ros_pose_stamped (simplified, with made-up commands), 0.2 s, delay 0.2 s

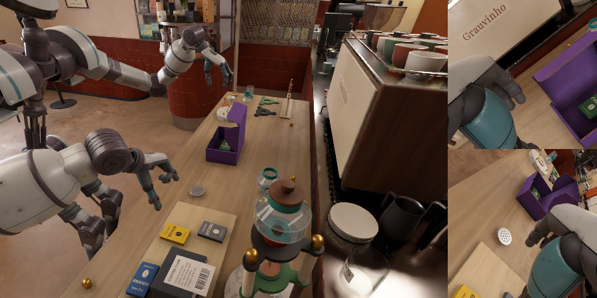R 617 -277 175, 35 -4 -94, 13 99 0, 73, tips 21 -6 153, 22 122 154, 9 54 93. L 683 380 304, 9 -1 -100, -96 27 -9, 68, tips 22 -14 153, 30 -102 154, 6 -102 155. Base. Camera 853 -775 693, -9 82 -57, 99 12 1
right_pose: {position: {x: 0.6173, y: -0.2773, z: 0.1750}, orientation: {x: 0.065, y: 0.982, z: -0.010, w: 0.176}}
right_gripper: {position: 0.0731}
right_thumb: {thumb_x: 0.0208, thumb_y: -0.0057, thumb_z: 0.1532}
right_index: {index_x: 0.0217, index_y: 0.1216, index_z: 0.1544}
right_middle: {middle_x: 0.0086, middle_y: 0.0540, middle_z: 0.0928}
left_pose: {position: {x: 0.6834, y: 0.3797, z: 0.3041}, orientation: {x: -0.603, y: 0.796, z: -0.031, w: 0.035}}
left_gripper: {position: 0.0683}
left_thumb: {thumb_x: 0.0218, thumb_y: -0.0136, thumb_z: 0.1533}
left_index: {index_x: 0.0296, index_y: -0.1023, index_z: 0.1543}
left_middle: {middle_x: 0.0056, middle_y: -0.1023, middle_z: 0.1547}
base: {forward: 0.0000, left: 0.0000, turn_left: 0.000}

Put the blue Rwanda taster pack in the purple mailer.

right_pose: {position: {x: 0.6025, y: -0.3988, z: 0.1747}, orientation: {x: 0.061, y: 0.983, z: -0.010, w: 0.172}}
right_gripper: {position: 0.0734}
right_middle: {middle_x: 0.0087, middle_y: 0.0540, middle_z: 0.0929}
left_pose: {position: {x: 0.6834, y: 0.3797, z: 0.3038}, orientation: {x: -0.604, y: 0.796, z: -0.029, w: 0.035}}
left_gripper: {position: 0.0686}
left_thumb: {thumb_x: 0.0217, thumb_y: -0.0135, thumb_z: 0.1533}
left_middle: {middle_x: 0.0062, middle_y: -0.1021, middle_z: 0.1542}
base: {forward: 0.0001, left: 0.0000, turn_left: 0.000}
